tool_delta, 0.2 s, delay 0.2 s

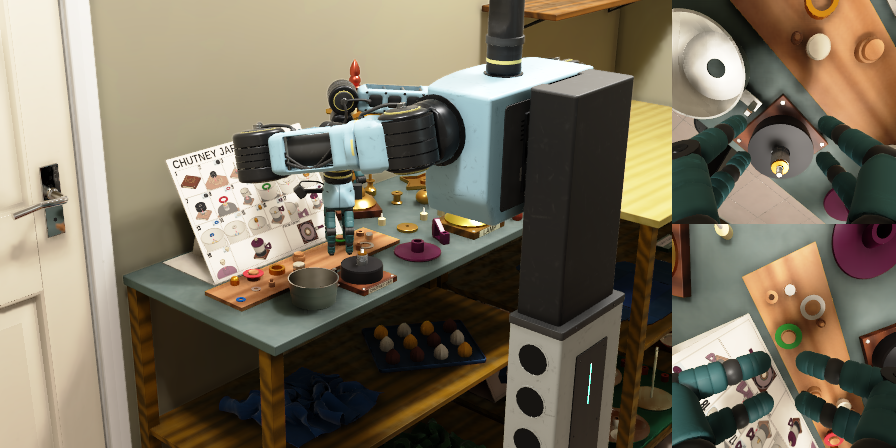R 9 758 2146, 0 100 0, 41 0 -91, 17, tips 19 -17 109, 19 16 109, -19 16 109, -19 -16 109. L 0 793 1943, 1 100 0, -7 0 100, 60, tips 19 37 131, 19 -40 132, -19 -39 131, -19 38 132. Base. Camera 887, 0 36 93, 100 1 0

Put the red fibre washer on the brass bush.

R500500500500500500499t500501499i500500500m500500500r500500500 L574503500500500500474t500489500i500514500m500514500r500489500
